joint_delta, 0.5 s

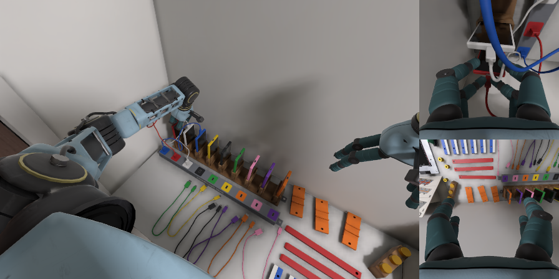R joints 94 36 -80 102 -84 101 157, 453 -111 427, 0 0 -100, 0 100 0, 112, tips 19 -66 131, 19 66 131, -19 66 131, -19 -66 131. L joints 35 46 -36 69 35 -81 13, 531 485 163, 10 33 -94, -99 -5 -12, 29, tips 19 22 131, 19 -22 131, -19 -13 130, -19 10 129. Torso joints 878. Base. Camera 116 43 773, 52 36 -78, 57 -82 0

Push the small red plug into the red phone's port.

R501501501503501500502500 L527485492472505466476500t500500500i500500500m500512495r500489496 B500500500
